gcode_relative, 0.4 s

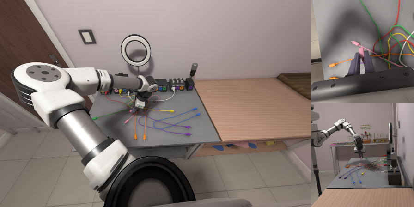R 673 91 899, 1 50 -87, 100 -3 0, 12. Base. Camera 249 -8 1412, 67 -6 -74, -9 -100 0

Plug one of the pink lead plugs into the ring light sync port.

G91 G1 X39.4 Y-12.9 Z14.1 A0.3 B-0.4 C-16.7 S0.0
